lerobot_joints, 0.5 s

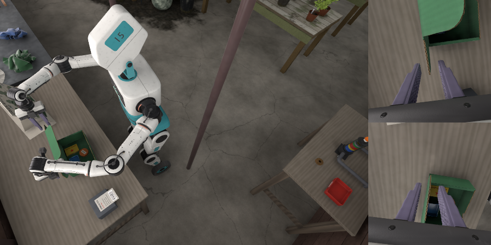R joints 87 21 -78 60 -90 92 -54, 592 -124 205, -1 17 -99, -100 -4 0, 36. L joints 86 33 -77 66 91 -93 -56, 584 214 204, 0 -17 -99, -100 -3 0, 37. Torso joints 390. Base. Camera 278 771 1329, -34 -39 -85, -85 52 10
{"right_j1.pos": 86.6, "right_j2.pos": 21.1, "right_j3.pos": -77.7, "right_j4.pos": 59.6, "right_j5.pos": -90.3, "right_j6.pos": 92.1, "right_j7.pos": -54.0, "right_grip.pos": 28, "left_j1.pos": 85.9, "left_j2.pos": 33.5, "left_j3.pos": -77.3, "left_j4.pos": 65.8, "left_j5.pos": 90.6, "left_j6.pos": -92.8, "left_j7.pos": -56.1, "left_grip.pos": 29, "t1.pos": 390.4, "forward.pos": 0.0, "left.pos": 0.0, "turn_left.pos": 0.0}

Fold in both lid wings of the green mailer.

{"right_j1.pos": 85.2, "right_j2.pos": 21.7, "right_j3.pos": -78.2, "right_j4.pos": 61.3, "right_j5.pos": -91.1, "right_j6.pos": 90.3, "right_j7.pos": -53.3, "right_grip.pos": 26, "left_j1.pos": 83.6, "left_j2.pos": 33.9, "left_j3.pos": -76.3, "left_j4.pos": 66.9, "left_j5.pos": 89.4, "left_j6.pos": -91.4, "left_j7.pos": -56.1, "left_grip.pos": 27, "t1.pos": 394.1, "forward.pos": 0.0, "left.pos": 0.0, "turn_left.pos": 0.0}
